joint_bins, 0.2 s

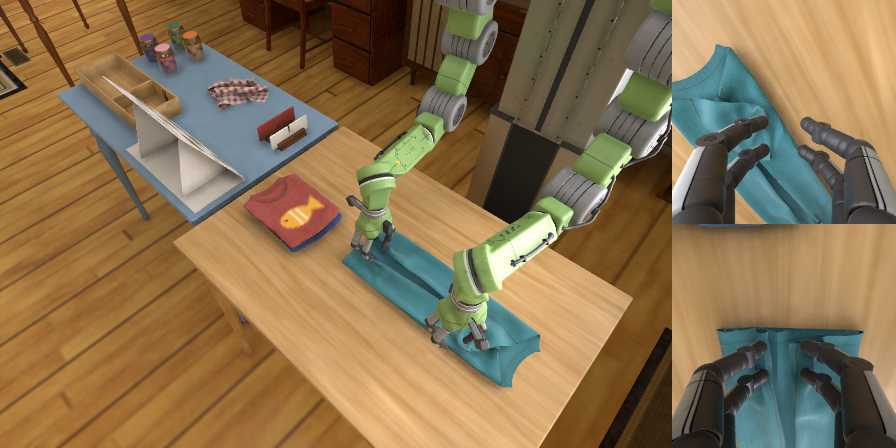R joints -8 -24 41 79 140 118 -32, 402 -155 28, 0 0 -100, -100 0 0, 36, tips 18 -26 147, 18 26 147, -18 26 146, -18 -26 147. L joints -6 -6 42 67 133 130 -73, 495 153 91, 0 0 -100, 85 -53 0, 35, tips 18 25 146, 18 -25 147, -18 -25 147, -18 25 147. Torso joints 783. Base. Camera 934 279 972, -43 -46 -78, -70 71 -4

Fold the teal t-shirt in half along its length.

128 122 133 133 124 135 124 90 128 124 128 128 132 128 128 132 128 128 124 128 131 122 130 133 127 130 128 87 128 133 128 128 123 128 128 123 128 128 133 128 128 128 128 128
